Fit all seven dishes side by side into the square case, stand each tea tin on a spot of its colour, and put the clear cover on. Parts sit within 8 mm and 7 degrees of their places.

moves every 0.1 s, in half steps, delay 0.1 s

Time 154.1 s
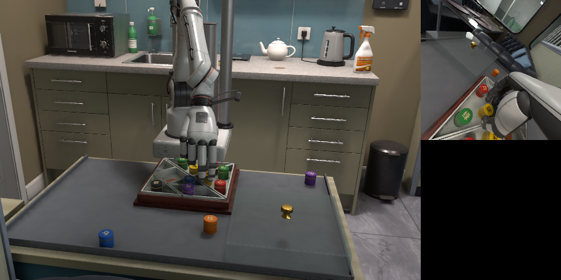C521 R500627521500600500499500400035t521539675i533594677m509597677r486558591l470556583e475511642

R514464503t500503500l501500499
R535464508t500497501i500502501m500501501r500500502l501500502
R566474512t499492501i501505501m500503501l500500503
R601488517t499492501i501505501r500500503
R625496522r499500503l500500502
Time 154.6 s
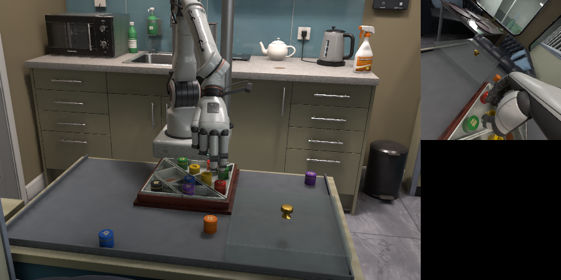C521 R511620523500600499499499400037t521539676i533596678m509597677r486557591l470556583e475511645

R635500523501498499500
R644500524i500501500
R645502525r500500501
R645506525
R642512525
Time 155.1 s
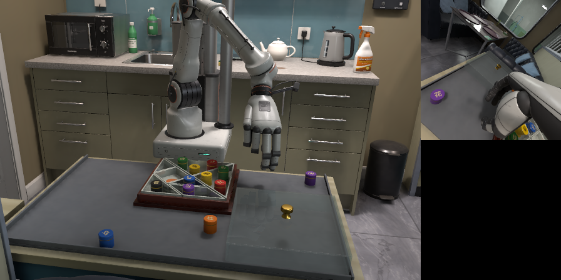C521 R549620529500600500500500400042t521535676i534598678m509598678r486557594l470556584e484513637

R632518523
R617522519
R586518515
R551510510
R524504505
